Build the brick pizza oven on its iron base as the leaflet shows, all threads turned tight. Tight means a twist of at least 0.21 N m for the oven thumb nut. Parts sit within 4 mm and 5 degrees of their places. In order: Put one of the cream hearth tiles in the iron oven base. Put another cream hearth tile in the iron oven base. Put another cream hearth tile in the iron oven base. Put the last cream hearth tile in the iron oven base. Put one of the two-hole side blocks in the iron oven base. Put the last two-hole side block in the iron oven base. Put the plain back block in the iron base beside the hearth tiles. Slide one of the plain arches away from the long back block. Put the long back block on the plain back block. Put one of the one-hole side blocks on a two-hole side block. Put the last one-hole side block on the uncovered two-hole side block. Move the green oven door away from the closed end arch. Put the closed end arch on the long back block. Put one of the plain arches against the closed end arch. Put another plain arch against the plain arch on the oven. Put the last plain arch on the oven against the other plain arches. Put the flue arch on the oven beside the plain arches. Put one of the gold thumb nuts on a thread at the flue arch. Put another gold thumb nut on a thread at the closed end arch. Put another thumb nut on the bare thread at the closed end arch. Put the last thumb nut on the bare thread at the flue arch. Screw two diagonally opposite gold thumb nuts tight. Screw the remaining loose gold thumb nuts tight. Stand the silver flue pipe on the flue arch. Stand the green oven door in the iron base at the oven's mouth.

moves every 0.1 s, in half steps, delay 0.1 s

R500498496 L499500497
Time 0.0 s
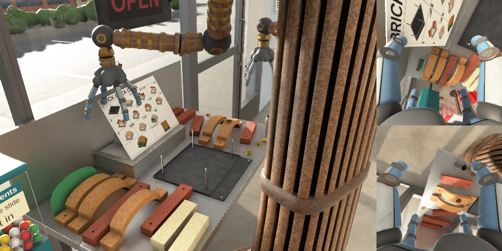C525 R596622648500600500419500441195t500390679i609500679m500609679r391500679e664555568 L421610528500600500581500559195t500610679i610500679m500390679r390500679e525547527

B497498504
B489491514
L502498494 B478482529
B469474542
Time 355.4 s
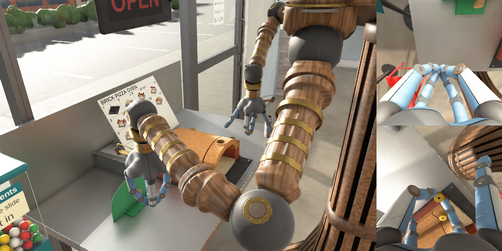C525 R569659569500600500454500411021t500479678i621500676m499520678r379500676e613537646 L467646428500600500475500597005t500512679i513500680m500488679r486500680e530592346

R460436450500470500500
R449458437498466499500
R443476430498464499500e398488458
R441490429500466500500e392498452
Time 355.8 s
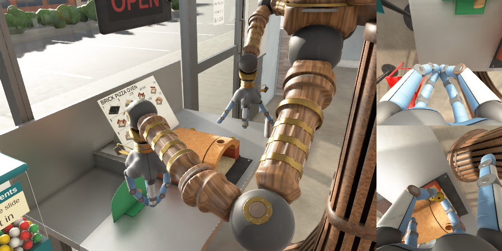C525 R559647558500600500476500403021t500479678i628501672m499520678r377500675e599524641 L467646428500600500475500597005t500512679i513500680m500488679r486500680e530592346

R442496427500466500500e397506447
R444498428500466500500e408510450
R444498428499466502500e413508443
R444498428499466502500
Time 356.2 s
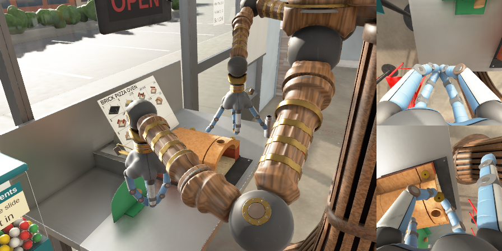C525 R544646540501600501506501400021t500479678i629501671m499520678r377500675e571525626 L467646428500600500475500597005t500512679i513500680m500488679r486500680e530592346

R444498428499466502500
R444500428497466501500
R443500430497466501500e436508436
R441500429499466502500e438504432
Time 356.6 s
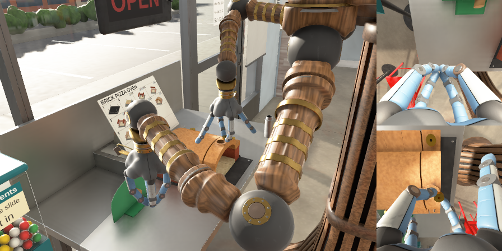C525 R533646525501600500529500404021t500479678i629501671m499520678r377500675e559527616 L467646428500600500475500597005t500512679i513500680m500488679r486500680e530592346

R442500427499466502500e442512432
R443508425499468502500e445518431
R443516430499474502500e449526430
R456526444499484502500i500499500m502487493r494500496e462536442
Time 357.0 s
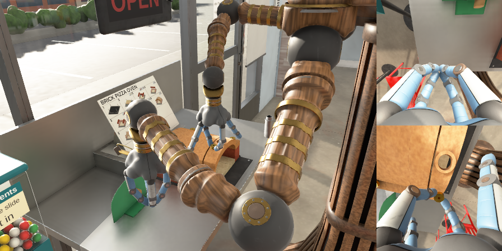C525 R519648509501600500552500415021t500479678i629501671m499520678r377500675e545529600 L467646428500600500475500597005t500512679i513500680m500488679r486500680e530592346

R469532461499492502500e472534458
R483534478e483530473 Le497498503
R495530491e491522485
R503520499
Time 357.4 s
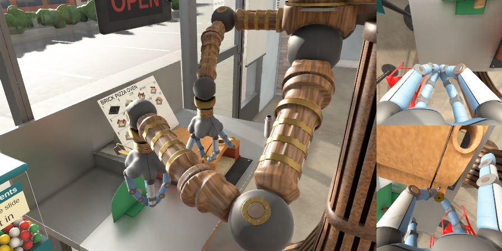C525 R512656501501600500557500418021t500479678i628500672m500520678r377500675e538537589 L467646428500600500475500597005t500512679i513500680m500488679r486500680e530592346

hold
hold
R502498501
hold
hold
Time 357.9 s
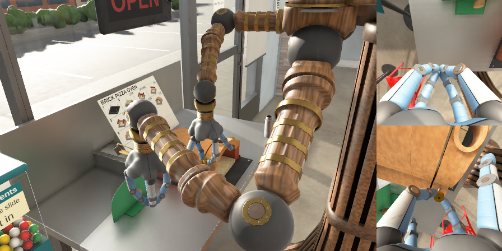C525 R512657501500600500557500418021t500479678i628500672m500520678r377500675e538537589 L467646428500600500475500597005t500512679i513500680m500488679r486500680e530592346

R503504499
R503512499
R502516501
R502514501
R503514499
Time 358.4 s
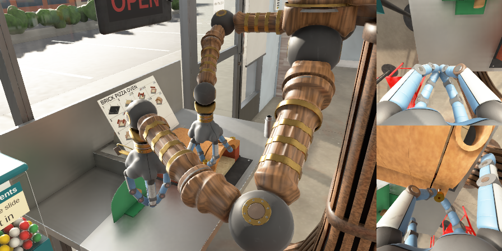C525 R512659500500600500557500418021t500479678i628500672m500520678r377500675e538540588 L467646428500600500475500597005t500512679i513500680m500488679r486500680e530592346

R503514499
R502514501
R502516501
R504516502
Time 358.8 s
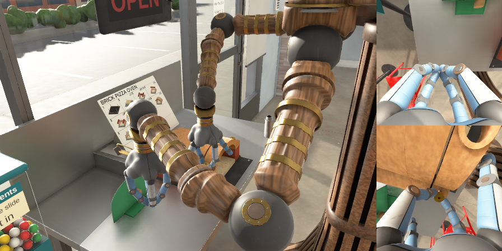C525 R512663500500600500557500418021t500479678i628500672m500520678r377500675e538543588 L467646428500600500475500597005t500512679i513500680m500488679r486500680e530592346

R504514502
Rm500488494
R502500501
R502500501
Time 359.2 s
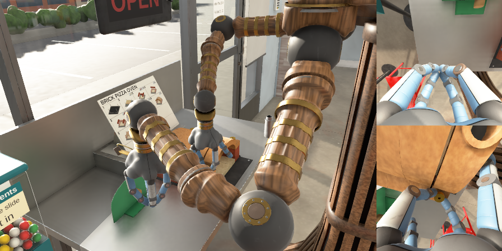C525 R512665500500600500557500418021t500479678i628500672m501520678r377500675e538544587 L467646428500600500475500597005t500512679i513500680m500488679r486500680e530592346

hold
Rt500507497m500490495r495500497
Rt500502499m500497499r498500499
R502498501t500499500m500501500r500500501
Rt500499500m500501500r501500501
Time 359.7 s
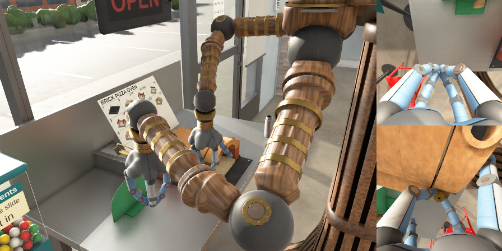C525 R512665500500600500557500418023t500478678i628500672m501521679r376500674e538544587 L467646428500600500475500597005t500512679i513500680m500488679r486500680e530592346

Rt500498500m500502500
Rt500498500m500502500
Rt500496500i503500498m500504500r497500498
Rt500498500r496500498
Rt500498500i508500494r488500492
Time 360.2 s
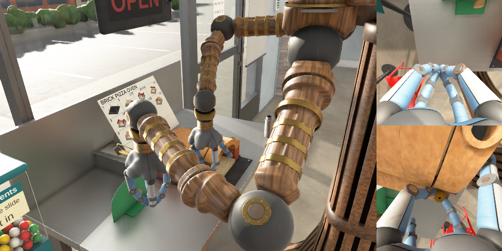C525 R512665500500600500557500418030t500475678i630500671m501525679r375500674e538544587 L467646428500600500475500597005t500512679i513500680m500488679r486500680e530592346

Ri511500492r486500489
Rt500499500m499501500r489500492
Ri507500495r494500496
R504496502i505500496r495500496
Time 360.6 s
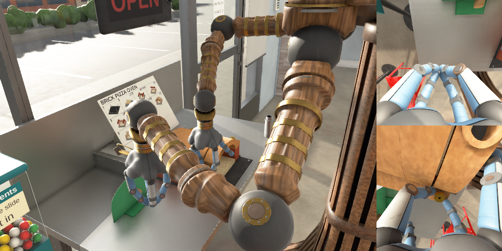C525 R512665500500600500557500418033t500474678i638500665m500526679r364500666e538544587 L467646428500600500475500597005t500512679i513500680m500488679r486500680e530592346

R505478504i505500495r494500495e501484503
R507460509t500497500i506500495m500503500r493500493e504468511 Le497502503
R510446526r494500495e513458525 Le494506504
R518440545e526454546
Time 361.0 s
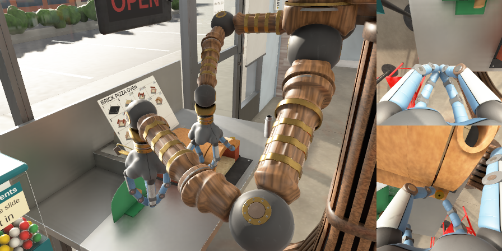C525 R513660502500600500557500418036t500472678i642500662m500528679r357500660e538540589 L467646428500600500475500597005t500512679i513500680m500488679r486500680e530592346

R525440568500502500500i504500497e539452560
R532450583500504500500e552454572
R534462593500506500500e558460573
R535472596501508498500e562466573
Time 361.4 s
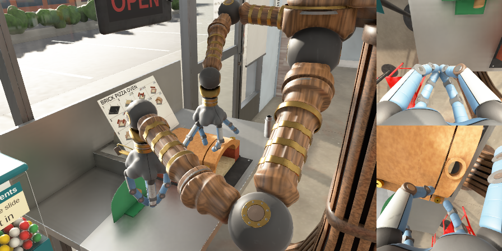C525 R518647520499600500555500416039t500471678i646500658m500530679r355500658e551527607 L467646428500600500475500597005t500512679i513500680m500488679r486500680e530593346

R537482596501510498500e565472567
R537486596501510498500e571474568
R536488598500508500500e574476560
R535494600500508500500e578478557
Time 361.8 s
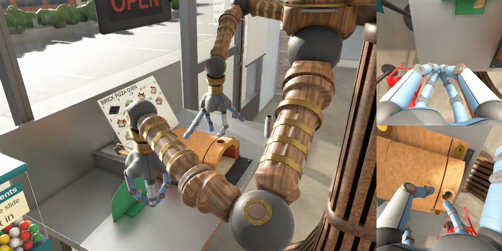C525 R526643542500600500549500413039t500471678i646500657m500530679r355500658e567520622 L467646428500600500475500597005t500512679i513500680m500488679r486500680e530593346

R535496600501510498500e579480554
R537496601501510498500e580480547
R538498599500508500500e585480545
R536500598500508500500e585482541
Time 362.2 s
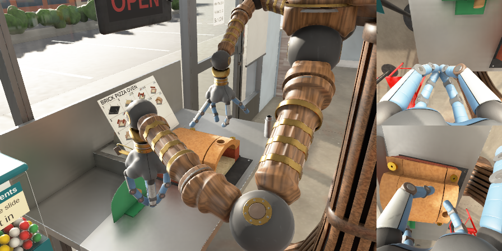C525 R533643561500600500543500410039t500471678i646500657m500530679r355500658e582516631 L467646428500600500475500597005t500512679i513500680m500488679r486500680e530593346

R536500598503510499500e581484535
R535500600502510501500e580482528
R535500600500510500500e581482524
R538500599500510500500e594508529
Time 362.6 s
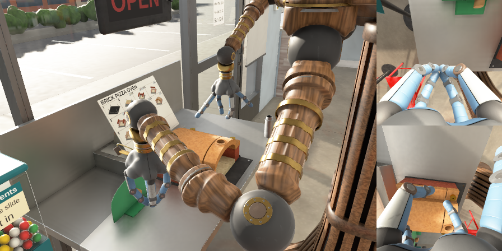C525 R540643583500600500537500407039t500471678i646500657m500530679r355500658e601512639 L467646428500600500475500597005t500512679i513500680m500488679r486500680e530592346

R538500599500508500500e598526529
R537502601500508500500
R535502600503510499500
R536502598503508499500
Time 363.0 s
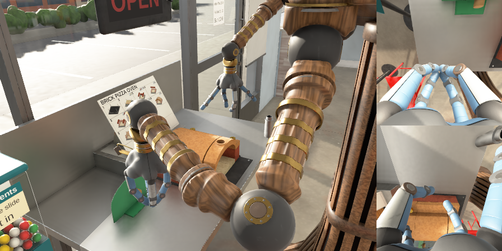C525 R549644609500600499529499404039t500471678i646500657m500530679r355500658e626514646 L467646428500600500475500597005t500512679i513500680m500488679r486500680e530592346

R536504594502506501500e556498502
R534506589502506501500e548498501
R525508569e534504502
R517510546500502500500e521510502
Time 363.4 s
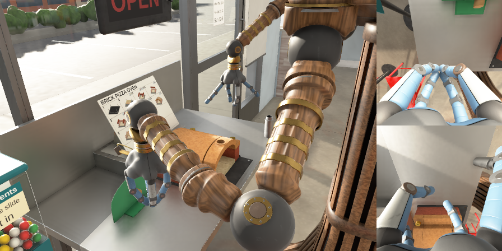C525 R555645626500600500526500403039t500471678i646500657m500530679r355500658e636513646 L467646428500600500475500597005t500512679i513500680m500488679r486500680e530593346

R509508524e504508502
R504502506
hold
hold
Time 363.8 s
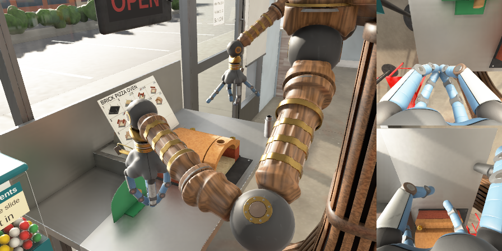C525 R556646631500600500525500403039t500471678i646500657m500530679r355500658e640514646 L467646428500600500475500597005t500512679i513500680m500488679r486500680e530593346

hold
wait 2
R501500498
hold
R501498498
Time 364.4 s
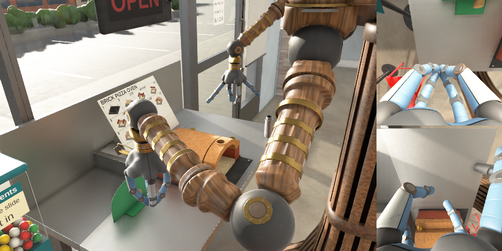C525 R556646631500600500525500403039t500471678i646500657m500530679r355500658e639514646 L467646428500600500475500597005t500512679i513500680m500488679r486500680e530593346

hold
hold
B496500500
B484500501
B470500501
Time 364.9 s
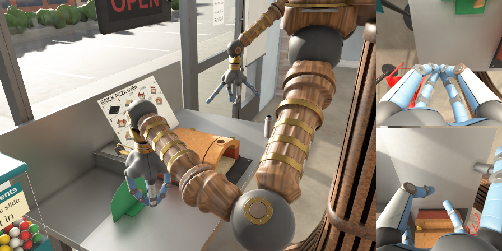C525 R557646630500600500525500403039t500471678i646500657m500530679r355500658e640514646 L468646428500600500475500597005t500512679i513500680m500488679r486500680e530593346

B463500501
B468500501
B483500500
hold
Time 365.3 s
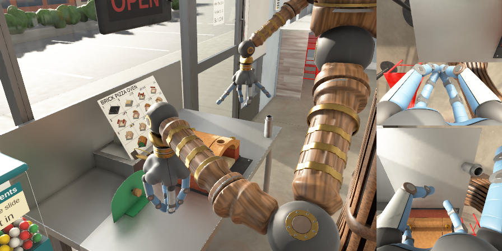C525 R571645621499600500526501403039t500471678i646500657m500530679r355500658e652514639 L482645419499600501474499597005t500512679i513500680m500488679r486500680e543592338

hold
hold
hold
hold
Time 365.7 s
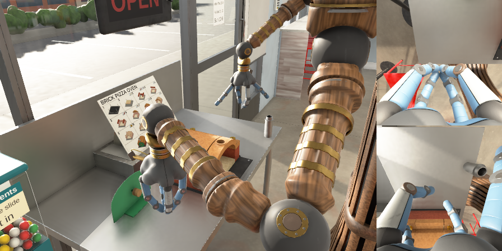C525 R567647624501600500526499403039t500471678i646500657m500530679r355500658e651515639 L478646421501600500474500597005t500512679i513500680m500488679r486500680e542593339

hold
hold
hold
hold
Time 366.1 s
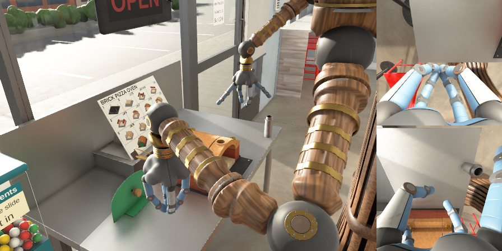C525 R569646622500600500525500403039t500471678i646500657m500530679r355500658e652514639 L481645420500600500474500597005t500512679i513500680m500488679r486500680e543593339

R500500500 L500500500
Rt500492503i496500503m500508503r503500502
Rt500469508i486500511m500532508r513500510
Rt500448506i474500517m500559505r523500515
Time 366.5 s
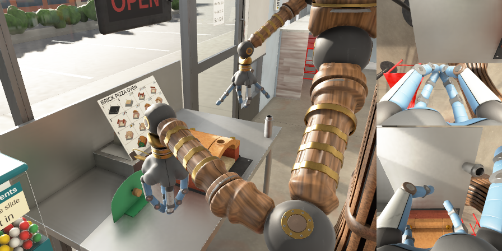C525 R569646623500600500526500403049t500465680i644500659m500534680r358500661e652514639 L480646420500600500474500597005t500512679i513500680m500488679r486500680e543593339

Rt500436498i470500517m500567497r526500514
Rt500451493i477500511m500550492r518500507
Rt500475494r511500502
Rt500490497i495500502r503500500
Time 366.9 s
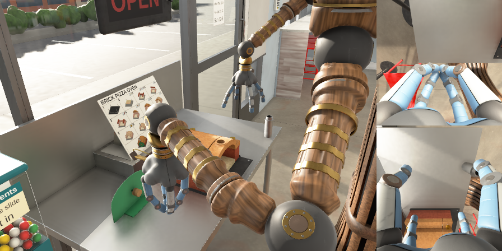C525 R569646623500600500525500403188t500396681i613500677m500604681r389500679e652514639 L480646420500600500474500597005t500512679i513500680m500488679r486500680e543593338

hold
Rt500498499
R499498497t500508499i496500500m500496500r504500500 L503496503
R482492490500498500500t500513500i490500500m500490500r509500500 L509492519500502500500
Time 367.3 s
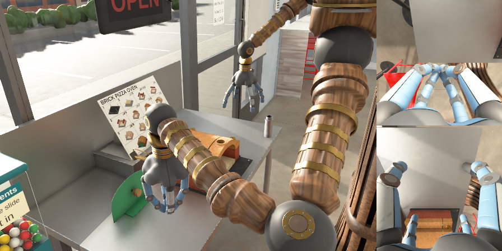C525 R569646622500600500525500403195t500391679i610500679m500609679r390500679e652514639 L480646420500600500474500597005t500512679i513500680m500488679r486500680e543593338

R464486482500492500500t500511500i488500500m500488500r512500500 L517488538500506500500
R443488471500480500500t500508500i488500500m500488500r511500500 L525488559500514500500
R425490461500468500500t500505500i488500500m500488500r511500500e425510498 L531490574500524500500e449498533
R415494455500458500500t500504500i488500500m500488500r511500500e411512494 L536494587500536500500r501500499e438494539
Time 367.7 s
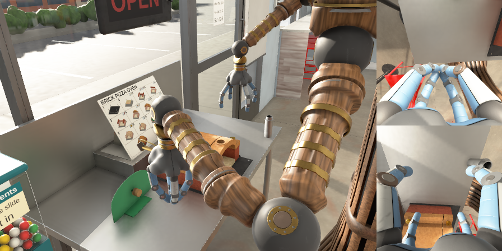C525 R559644618500600500536500407169t500405679i595500679m500594679r404500679e645515639 L484643430500600500482500598005t500512679i513500680m500488679r486500680e539594342

R409496452500450500500t500505500i488500500m500488500r511500500e406518490 L540496594500542500500e431496549
R406496451500446500500t500506500i488500500m500488500r511500500e406524486 L543496597500544500500e430500557
R406496451501446503500t500508500i488500500m500488500r511500500e408524482 L542496599502546501500e430498566
R408498452501448503500t500508500i488500500m500488500r511500500e409526478 L542498599503546499500e430498572
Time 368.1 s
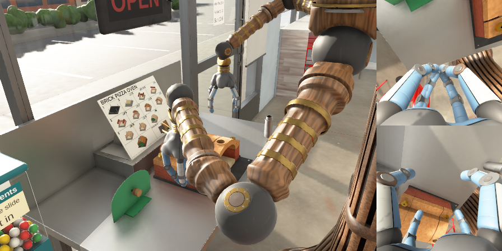C525 R535643606501600500573500431145t500413679i578500679m500578679r420500679e620519635 L494643454500600500519501598005t500512679i513500680m500488679r486500680e520592356

R408500452499448502500t500509500i488500500m500488500r511500500e409530474 L541500596501544498500e432498577
R406502451499448502500t500509500i488500500m500488500r512500500e410534470 L541502596500544500500e435500585
R407504453501448503500t500509500i488500500m500488500r512500500e411536464 L541504596502544501500e440498590
R410510455501454503500t500509500i488500500m500488500r512500500e414536461 L541506596503544499500e445500592
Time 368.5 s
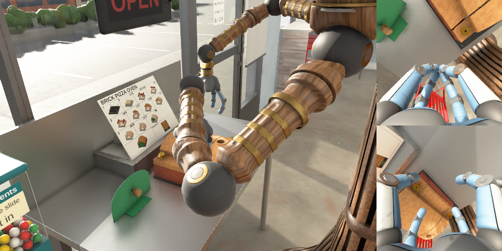C525 R516644596501600500592499461122t500424679i565500679m500565679r432500679e605524631 L501643474500600499548501588005t500512679i513500680m500488679r486500680e509592369

R419514456501466503500t500511500i488500500m500488500r512500500e422538460 L541510596503542499500e452500597
R440520468501482503500t500512500i488500500m500488500r512500500e440536468 L539520591502534501500e463506595
R465522481499494502500t500512500i488500500m500488500r513500500e460530476 L535530580502524501500e477512584
R488512493t500512500i488500500m500488500r513500500e481518488 L526534555e493518556
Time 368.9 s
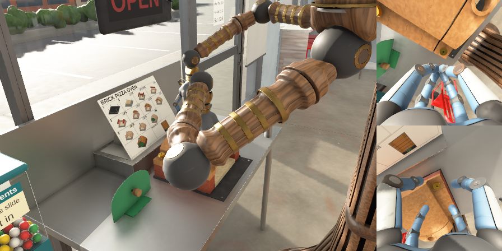C525 R499649588501600500598499482090t500439679i549500679m500549679r448500679e587532622 L510648496500600499572501569005t500512679i513500680m500488679r486500680e497593395

R501502498501500503500t500513500i488500500m500488500r513500500e493510495 L516532529e503518528
Rt500513500i488500500m500488500r513500500 L509518510
Rt500513500i487500500m500487500r513500500 L504504502
Rt500513500i487500500m500487500r513500500
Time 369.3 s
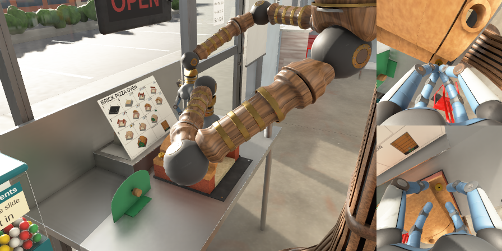C525 R499649588500600500598500483063t500454679i537500679m500536679r462500680e587533622 L512653501500600500573500569005t500512679i513500680m500488679r486500680e497595399

Rt500513499i487500499m500487499r514500499
Rt500513499i487500499m500487499r514500499
Rt500513500i487500500m500487500r514500500
Rt500511500i489500500m500490500r512500500
